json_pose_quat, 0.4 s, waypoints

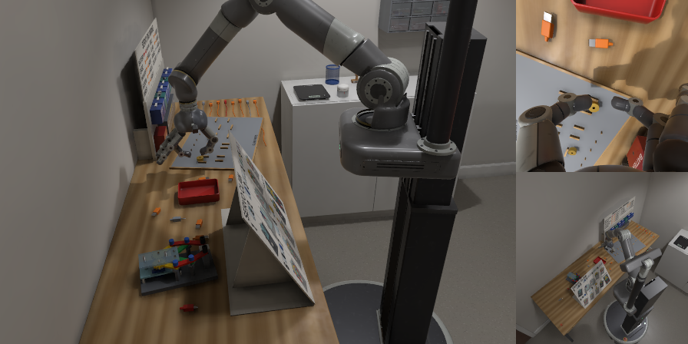R 653 -156 920, -2 -1 -100, 93 38 -2, 30, tips 0 -28 158, 30 125 157, 0 25 160, -30 124 157. Base. Camera 222 1142 1611, 14 -86 -50, -99 -14 -4
{"arm": {"position": [0.653, -0.156, 0.920], "rotation": [0.007, -0.558, -0.830, 0.009], "gripper": 0.030, "thumb": [0.000, -0.028, 0.158], "index": [0.030, 0.125, 0.157], "middle": [0.000, 0.025, 0.160], "ring": [-0.030, 0.124, 0.157]}, "base": [0.000, 0.000, 0.000]}

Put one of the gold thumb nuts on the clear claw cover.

{"arm": {"position": [0.655, -0.206, 0.915], "rotation": [0.009, -0.499, -0.866, 0.012], "thumb": [0.000, -0.027, 0.157]}, "base": [0.000, 0.000, 0.001]}
